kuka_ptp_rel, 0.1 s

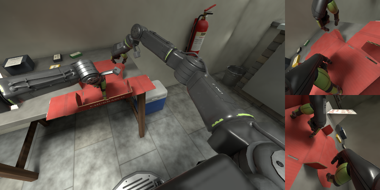R joints 87 21 -67 46 95 -61 -66, 710 -126 90, 43 -2 -90, 23 97 9, 19, tips 15 23 124, 15 71 125, 7 43 74, -10 41 66, -22 39 60. L joints 97 17 -99 88 62 -67 71, 567 -2 16, 0 -1 -100, -99 14 0, 57, tips 15 2 125, 15 -96 126, 6 -44 66, -10 -42 59, -22 -41 53. Torso joints 234. Base. Camera 96 -31 424, 65 -26 -72, -38 -93 0

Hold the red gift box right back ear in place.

R: PTP_REL {A1 -0.73, A2 0.31, A3 0.01, A4 0.75, A5 -0.28, A6 0.57, A7 0.15}
R: GRIP(8.4)
R: SET_thumb({thumb_x 0.1, thumb_y 4.1, thumb_z -0.9})
R: SET_index({index_x 0.7, index_y -4.2, index_z -0.9})
L: PTP_REL {A1 -0.41, A2 0.33, A3 0.96, A4 -0.47, A5 0.78, A6 1.38, A7 -0.95}
L: GRIP(64.2)
L: SET_thumb({thumb_x -0.2, thumb_y 3.4, thumb_z -0.4})
L: SET_index({index_x -0.2, index_y -3.2, index_z -0.5})
L: SET_middle({middle_x 0.0, middle_y 0.1, middle_z 1.4})
L: SET_ring({ring_x -0.2, ring_y 1.0, ring_z 1.8})
L: SET_little({little_x 0.6, little_y 1.0, little_z 1.2})
